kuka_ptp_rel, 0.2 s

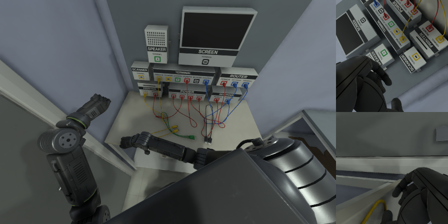R joints 14 8 -48 88 18 -39 -57, 478 72 858, 64 -1 -77, 2 100 0, 14, tips 14 21 90, 14 59 91, 5 37 62, -9 35 54, -18 33 50. L joints 11 2 -6 130 33 -62 -102, 539 98 1179, 98 5 -18, -5 100 0, 14, tips 14 -21 90, 14 -58 91, 5 -37 62, -8 -34 55, -18 -33 50. Torso joints 853. Base. Head -25 52. Camera 121 -31 1516, 56 -26 -79, -42 -91 0

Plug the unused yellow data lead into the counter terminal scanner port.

R: PTP_REL {A1 -1.16, A2 1.13, A3 1.56, A4 6.72, A5 -2.33, A6 -5.32, A7 3.01}
R: GRIP(15.0)
R: SET_ring({ring_x 0.0, ring_y -1.0, ring_z 1.0})
L: PTP_REL {A1 0.01, A2 -0.02, A3 -0.02, A4 0.04, A5 -0.05, A6 -0.04, A7 0.03}
L: GRIP(14.3)
